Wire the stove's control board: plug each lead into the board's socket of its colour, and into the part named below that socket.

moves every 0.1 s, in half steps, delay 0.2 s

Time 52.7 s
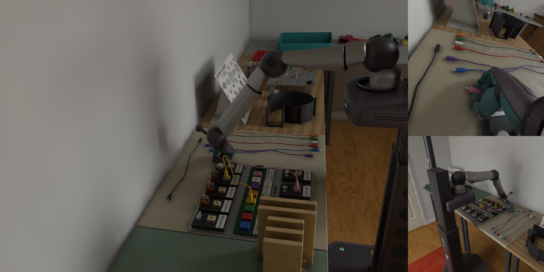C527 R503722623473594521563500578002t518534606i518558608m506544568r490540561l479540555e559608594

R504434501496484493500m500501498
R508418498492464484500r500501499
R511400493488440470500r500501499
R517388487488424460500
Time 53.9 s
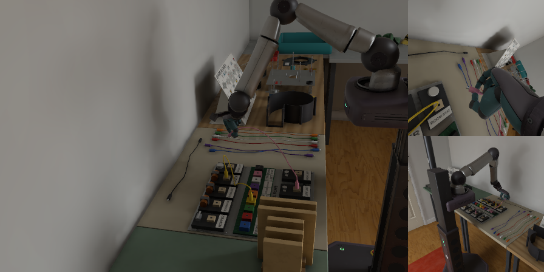C527 R522684606518597514459494591003t518534606i519558608m506545563r490543556l478542551e568561598

R581542420542408469500
R566564434544410476500
R546580453544414485500
R531586469541422490500
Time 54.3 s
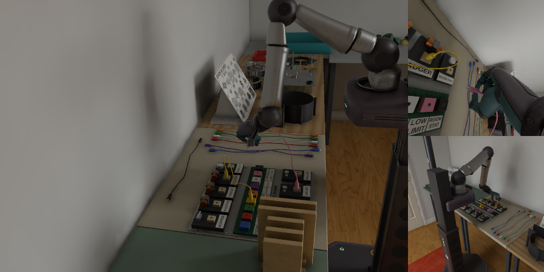C527 R537688592521586547416492553003t518534606i518558608m506545565r490542557l479541552e563560583

R519580485532442496500
R511568493520464499500
R504542499
R502520501502494500500
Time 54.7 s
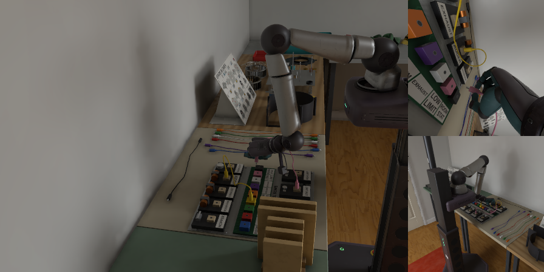C527 R541702587501571571401490510003t518534606i518558608m506545565r490542558l479541552e555578566

R502504501
hold
hold
hold
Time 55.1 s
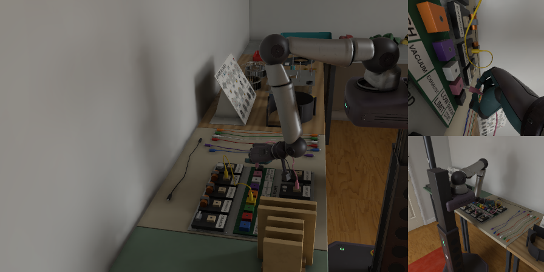C527 R541706587497569572401490505003t518534606i518558608m506545565r490542558l479541552e554586563

hold
R505506497
R508512490
R507518488
R505518488
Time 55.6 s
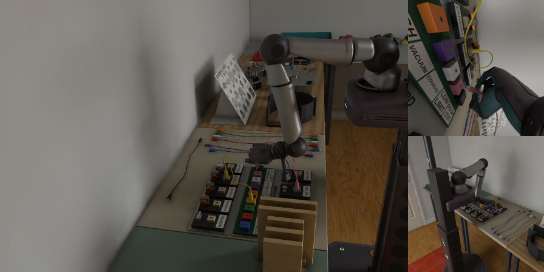C527 R541706587497569572401490506003t518534606i518558608m506545565r490542558l479541552e554586563

R502512491
R499504490
R498498486
R499498482i501496498e500502494
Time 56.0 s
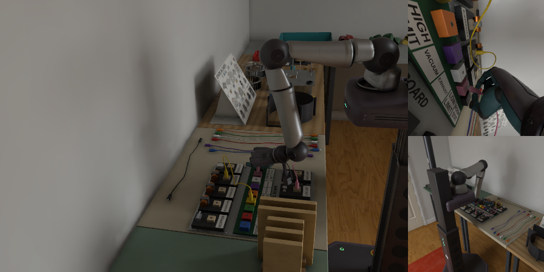C527 R542709585497569572401490506003t518534606i518558608m506545565r490542558l479541552e553589561

R500500484t501503498i501495497m500500499r500500499l500501499e500506500
Rt501504498i501494497e500506500
R502500500t500506497i501493497
Rt501507497i502492497m500500499r500501499
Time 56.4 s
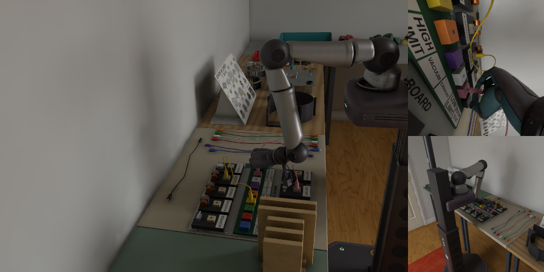C527 R542709582497569572401490506002t518534606i519558608m506545565r490542557l479541552e553589560

hold
Rt501505498i501494497
Rt501511495i501488494m500500501r500499501
Rt502519489i503481488l500499501
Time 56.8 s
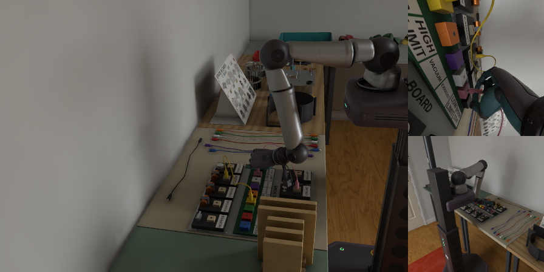C527 R541709582497569572401490506002t517534606i519558608m506545563r490543556l478542551e553589560

Rt503522486i505479485
R502502501t504525484i506477483r499500499
R502510501t504527481i506475480m500500499l500501499
R502518501r500501499
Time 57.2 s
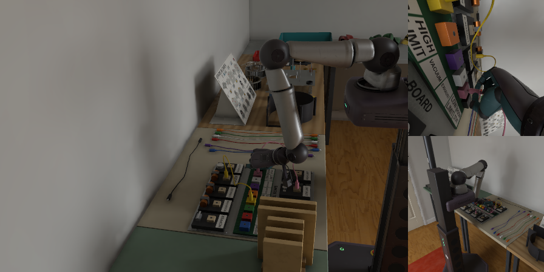C527 R541709582497569572401490506002t517534606i518557608m506545564r490542557l478541552e553589560

R502524501502500501500t504527481
R502524501506500500500
R502520501502500500500
R503514503492500500500
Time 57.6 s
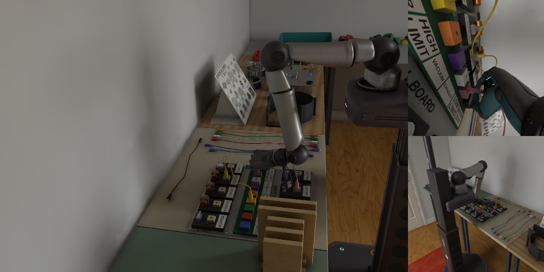C527 R542711582497569572401490506001t516535606i518558608m506545563r490543556l478542551e553591560

R503512503
R503512503496500499500
R502510501502500500500
R502504501504500499500
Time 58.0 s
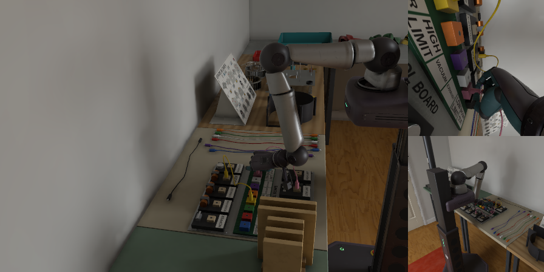C527 R542712582497570571401490506001t515535606i518558609m506545563r490543556l478542551e553592560

R502502501
R502498501
hold
hold
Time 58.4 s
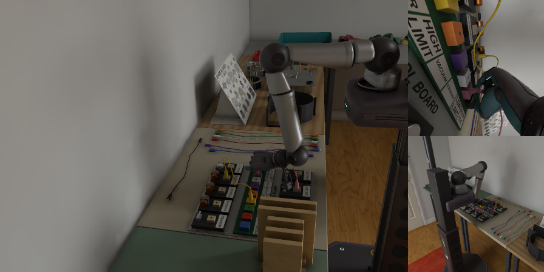C527 R542712582497569572401490506001t515535606i518558609m506545563r490543556l478542551e553592560

Rt506527481i507473479
Rt505523484i505477482m500500501l500499501
Rt503511493i502489491m500499505r500499502l501498503
Rt502497499i500504498m500501507r500499505l501499505
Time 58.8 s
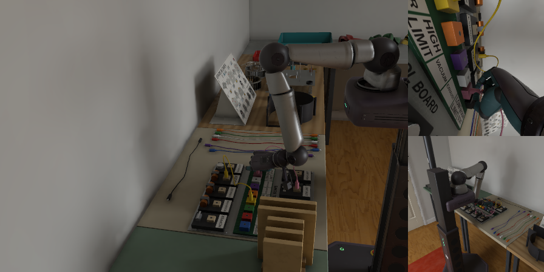C527 R542712582497569572401490506001t516535606i518558609m506545563r490543556l478542551e553591560

Rt501492501i499509499m500499510r500497508l501498507
R502500501t501491502i499510500m500500507r500498508
Rt500493501m500499505r500499506
Rt501498500i500502500m500500504r499500505l500500502
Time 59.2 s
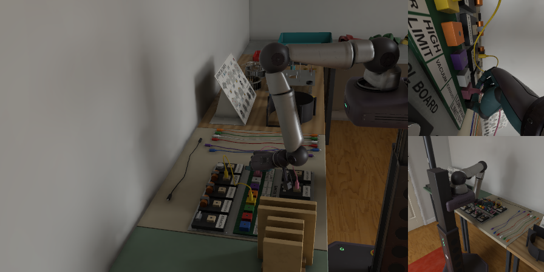C527 R542711581497569572401490505008t517531606i518563607m506544570r490541562l479540557e553592560

Rt500500499i500499500m500500504l500500501
R502488500
R502468491
R497444482494498500500m499501502
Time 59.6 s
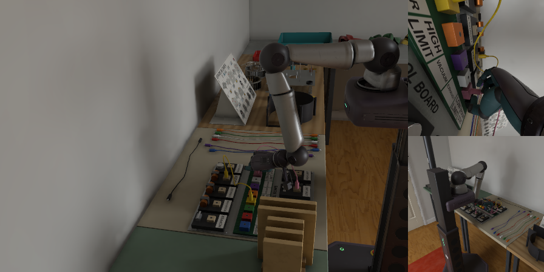C527 R542712581497569572401490505013t517527606i517567608m506543574r490540568l478539560e553592559

R495426472484494500500m500500499r501500499
R486412469471488499500r501500498
R477400465461482500500m500500498e536362561
R452394465452480498500e554348583
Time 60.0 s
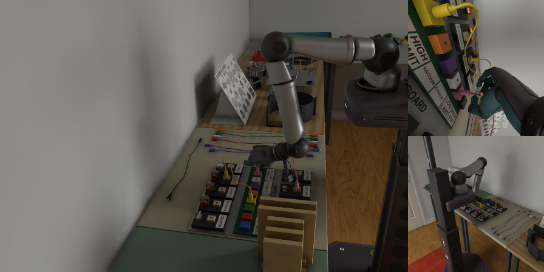C527 R541702577496573568401491504013t517527606i517567608m506543576r490540568l478539560e554583560

R426392467446480497500
R391406476445482495500
R361426488445484494500
R339450502449490493500
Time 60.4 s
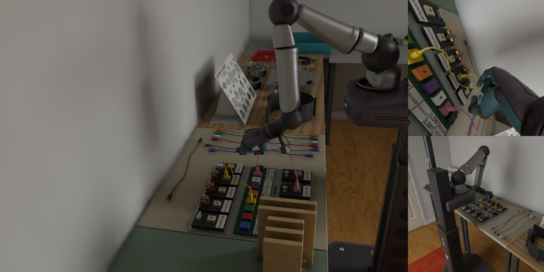C527 R531685570490589544400492495013t517527606i517567608m506543574r490540567l478539560e562558572

R328468515453496493500
R325482520459502494500
R324494522466508494500
R327512517472516495500
